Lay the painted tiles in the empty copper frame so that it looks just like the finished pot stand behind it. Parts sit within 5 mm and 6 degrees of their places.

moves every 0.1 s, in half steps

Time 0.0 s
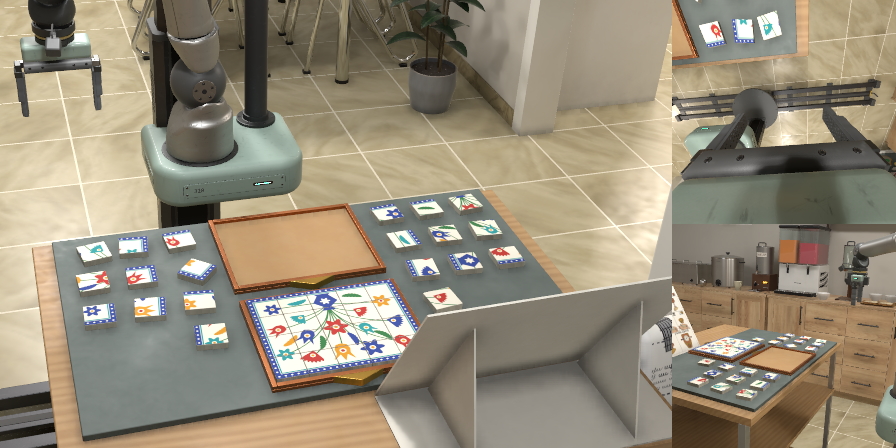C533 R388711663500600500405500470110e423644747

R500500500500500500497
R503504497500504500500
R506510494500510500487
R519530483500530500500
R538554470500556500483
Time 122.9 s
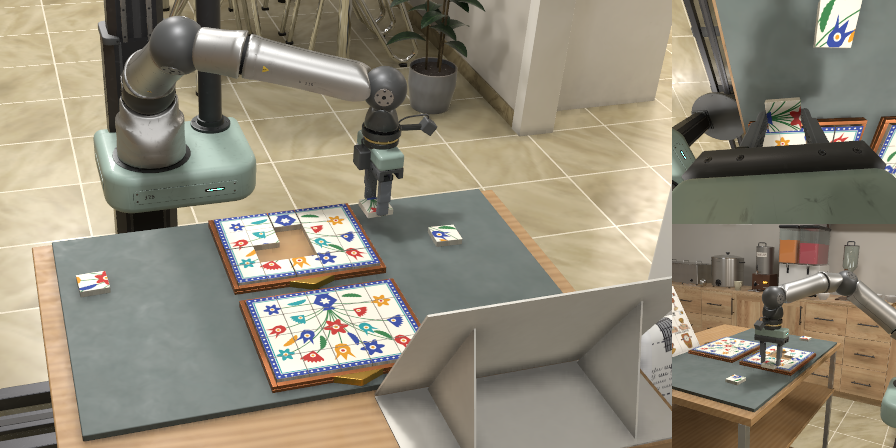C533 R524753663500600500535500406048e435683677

R393500451500504500500e406476493
R393502451500504500500e408480499
R394506453e411486502
R409510460500504500500e427492503
R427510468e444496503
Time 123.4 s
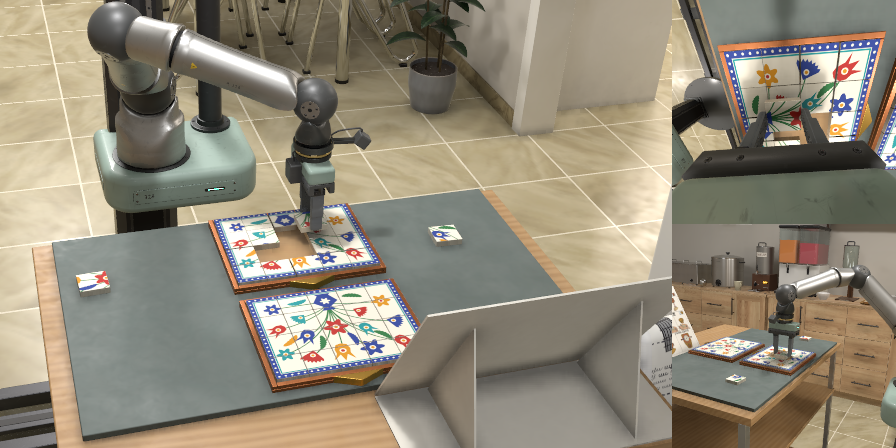C533 R495754650501600500531500405048e410678677

R455508480
R481506490
R497504497
hold
hold
R500502500
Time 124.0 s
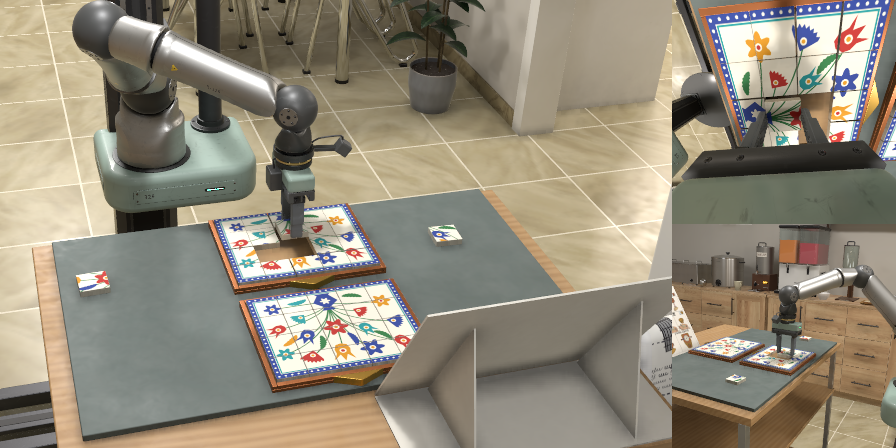C533 R489755648500600500531500405048e405678677

R500504500
R500508500
R500510500
R499510503
R499508503
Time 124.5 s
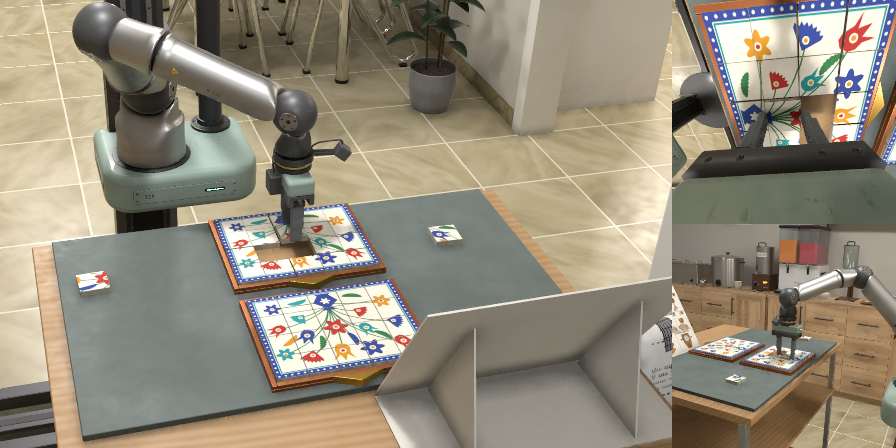C533 R489758648500600500531500405048e405679676

R499508503
hold
hold
hold
R500500500500500500510
hold
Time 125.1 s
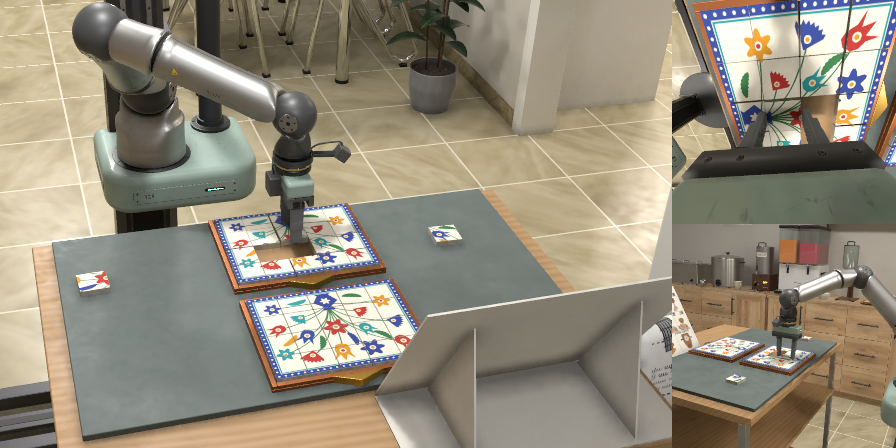C533 R489759648500600500531500405058e405679676

hold
hold
R500498500
R500494500
R507488502
R520482503
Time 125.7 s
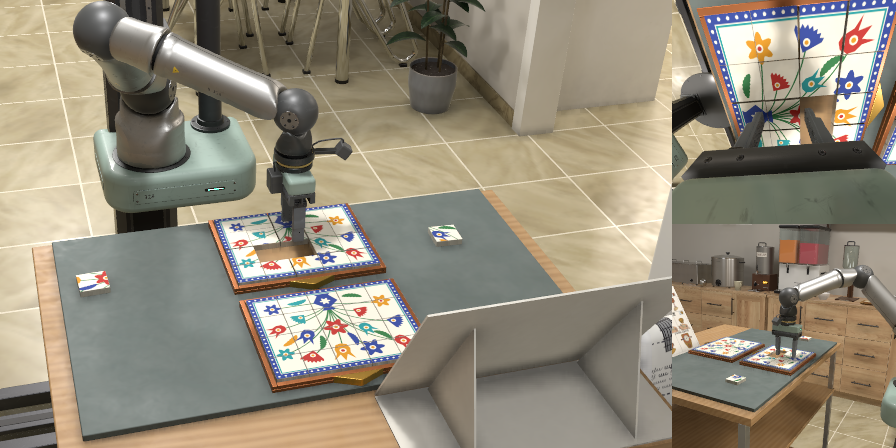C533 R490757648500600500531500405058e405678677

R544482506500502500500
R579490508e567516487
R608496511500502500500e594530484
R624500514500504500500e611536490
R629500516e620540498
